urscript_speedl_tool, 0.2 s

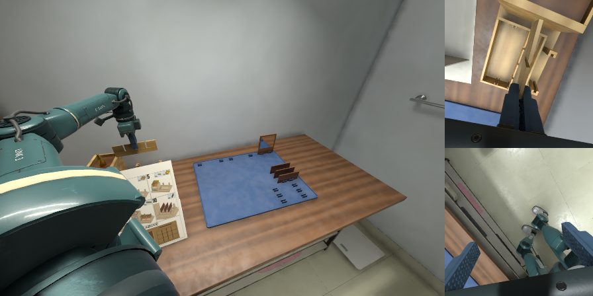R 432 204 -7, 0 100 -1, 0 -1 -100, 110. L -375 377 579, 0 100 0, -34 0 94, 3. Base. Head 40 34. Camera 624, 0 56 83, 100 0 0

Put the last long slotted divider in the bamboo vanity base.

speedl(in_tool([0.000, 0.000, 0.000, 0.00, 0.00, 0.00]), a=5) # right
rq_move(0) # right
speedl(in_tool([-0.001, -0.027, 0.078, 0.00, 0.00, 0.09]), a=5) # left
rq_move(255) # left
set_base([0.000, 0.000, 0.00])
set_head([0.00, 0.00])
